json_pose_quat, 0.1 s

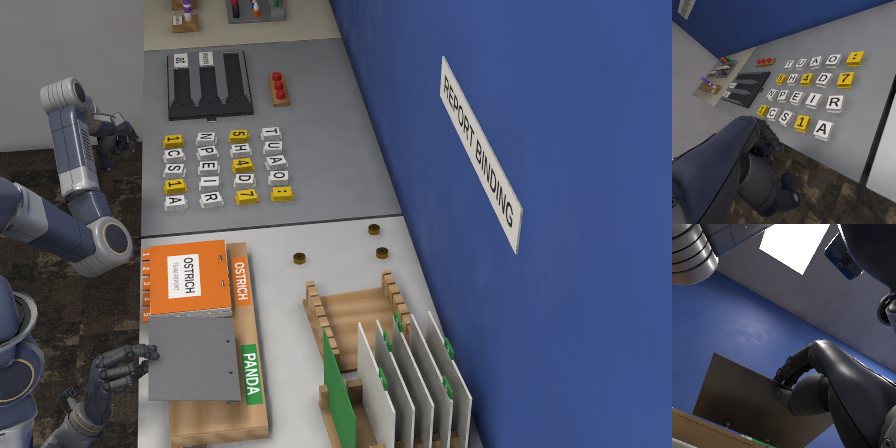R 317 17 950, 97 -7 22, -22 2 97, 0, tips 15 41 124, 24 54 125, 6 54 125, -10 43 56, -22 42 50. L 401 559 997, 0 -1 -100, -76 -65 0, 17, tips 17 -24 106, 17 -70 107, 6 -44 74, -10 -40 66, -22 -40 59. Base. Camera 104 -1282 2135, 32 75 -58, 92 -39 0
{"right": {"position": [0.317, 0.017, 0.950], "rotation": [0.575, 0.455, 0.426, 0.531], "gripper": 0.000, "thumb": [0.015, 0.041, 0.124], "index": [0.024, 0.054, 0.125], "middle": [0.006, 0.054, 0.125], "ring": [-0.010, 0.043, 0.056], "little": [-0.022, 0.042, 0.050]}, "left": {"position": [0.401, 0.559, 0.997], "rotation": [0.003, 0.907, -0.421, 0.001], "gripper": 0.017, "thumb": [0.017, -0.024, 0.106], "index": [0.017, -0.070, 0.107], "middle": [0.006, -0.044, 0.074], "ring": [-0.010, -0.040, 0.066], "little": [-0.022, -0.040, 0.059]}, "base": [0.000, 0.000, 0.000]}

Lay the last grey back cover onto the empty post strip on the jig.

{"right": {"position": [0.316, 0.017, 0.945], "rotation": [0.575, 0.455, 0.427, 0.530], "thumb": [0.016, 0.053, 0.119], "index": [0.022, 0.047, 0.123], "middle": [0.006, 0.048, 0.123], "ring": [-0.011, 0.042, 0.056], "little": [-0.021, 0.042, 0.051]}, "left": {"position": [0.400, 0.559, 0.997], "thumb": [0.017, -0.025, 0.106], "index": [0.017, -0.069, 0.107], "middle": [0.006, -0.044, 0.073], "ring": [-0.010, -0.040, 0.065]}}
